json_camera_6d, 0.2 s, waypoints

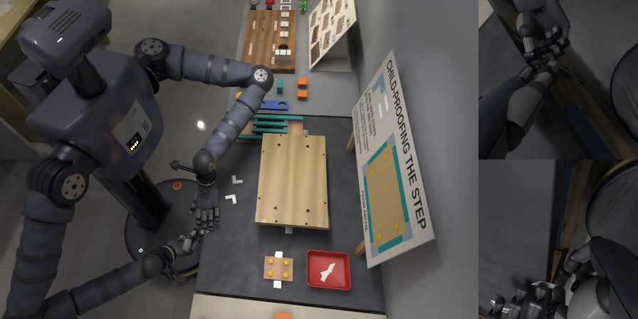R -134 246 1082, 59 -71 40, 7 53 84, 0, tips 17 40 106, 19 51 108, 6 44 66, -10 40 58, -21 40 53. L -110 146 1111, 13 21 97, 15 -97 19, 30, tips 56 -104 75, 27 -143 97, 5 -154 102, -18 -145 97, -40 -122 85. Base. Camera 1035, -7 -53 -85
{"right": {"position": [-0.134, 0.246, 1.082], "rotation": [0.805, 0.470, -0.361, 0.069, 0.531, 0.844], "gripper": 0.000, "thumb": [0.017, 0.040, 0.106], "index": [0.019, 0.051, 0.108], "middle": [0.006, 0.044, 0.066], "ring": [-0.010, 0.040, 0.058], "little": [-0.021, 0.040, 0.053]}, "left": {"position": [-0.110, 0.146, 1.111], "rotation": [-0.980, -0.121, 0.157, 0.149, -0.971, 0.185], "gripper": 0.030, "thumb": [0.056, -0.104, 0.075], "index": [0.027, -0.143, 0.097], "middle": [0.005, -0.154, 0.102], "ring": [-0.018, -0.145, 0.097], "little": [-0.040, -0.122, 0.085]}, "base": [0.000, 0.000, 0.000]}

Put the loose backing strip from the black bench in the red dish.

{"right": {"position": [-0.134, 0.245, 1.081], "rotation": [0.805, 0.470, -0.361, 0.069, 0.531, 0.845], "gripper": 0.000, "thumb": [0.019, 0.054, 0.097], "index": [0.022, 0.036, 0.097], "middle": [0.006, 0.044, 0.064], "ring": [-0.010, 0.041, 0.057], "little": [-0.021, 0.041, 0.051]}, "left": {"position": [-0.107, 0.146, 1.113], "rotation": [-0.974, -0.153, 0.169, 0.180, -0.972, 0.153], "gripper": 0.027, "thumb": [0.056, -0.104, 0.075], "index": [0.027, -0.143, 0.097], "middle": [0.006, -0.148, 0.108], "ring": [-0.018, -0.145, 0.097], "little": [-0.040, -0.122, 0.086]}, "base": [0.000, 0.000, 0.000]}
